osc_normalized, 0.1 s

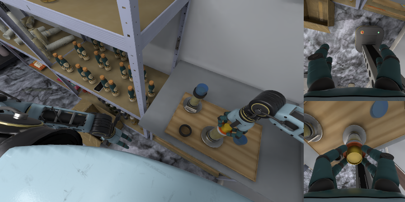R 392 -251 183, 0 0 -100, -63 -77 0, 31, tips 19 -24 130, 19 24 131, -19 24 131, -19 -24 130. L 199 238 82, 0 0 -100, 0 -100 0, 112, tips 19 66 131, 19 -66 131, -19 -66 131, -19 66 131. Base. Camera 116 21 727, 48 16 -86, 31 -95 0

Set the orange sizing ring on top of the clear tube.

[0.000, 0.000, 0.011, 0.000, 0.001, 0.007, -0.04, 0.000, -0.063, 0.000, 0.000, 0.075, 0.000, 0.000, 0.075, 0.000, 0.000, -0.075, 0.000, 0.000, 0.000, 0.000, 0.000, 0.000, 0.000, -1.00, 0.000, 0.000, 0.000, 0.000, 0.000, 0.000, 0.000, 0.000, 0.000, 0.000, 0.000, 0.000, 0.000, 0.000, 0.000]
